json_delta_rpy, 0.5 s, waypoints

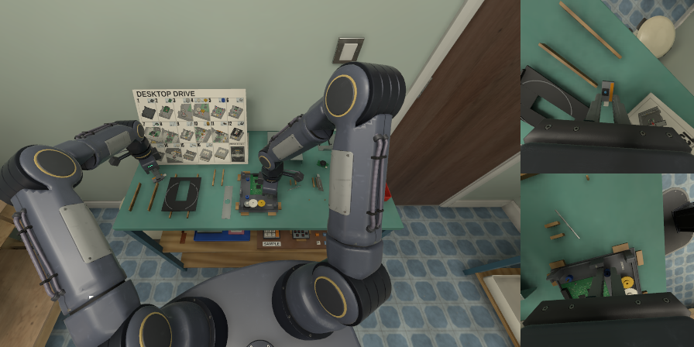R 419 -158 33, -1 0 -100, -91 42 1, 12. L 621 254 39, 0 1 -100, 94 34 0, 19. Base. Head -15 54. Camera 44 -18 724, 56 -15 -82, -26 -97 0

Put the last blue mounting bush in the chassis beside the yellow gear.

{"right": {"position": {"x": 0.4, "y": -0.2, "z": -12.7}, "grip": 0.00}, "left": {"position": {"x": -0.1, "y": 0.0, "z": 0.1}}}
